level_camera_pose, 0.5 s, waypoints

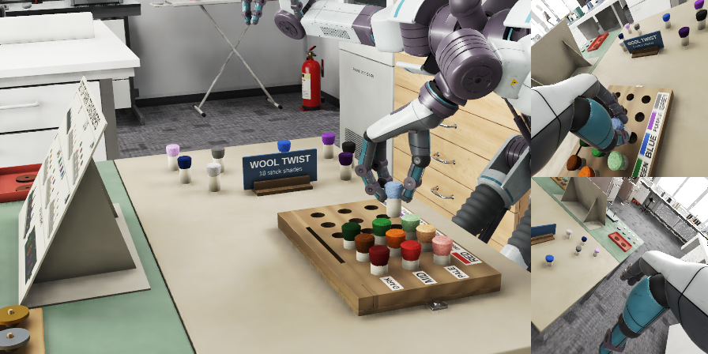R 20 209 2045, 0 100 0, -83 0 -55, 119, tips 21 -14 152, 30 130 154, 6 130 155. L 203 423 1248, -1 100 1, 89 1 -46, 14, tips 23 -40 154, 34 -71 154, 8 -77 155. Base. Camera 1366, -1 30 95, 100 4 0
R505552761500600500417500445119t500500500i500500500m500500500 L551606562499600501589501454014t500500500i500500500m500500500 B500500500

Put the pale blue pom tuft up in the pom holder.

L551607561500600501589501454000t500491498i500501500m500507497
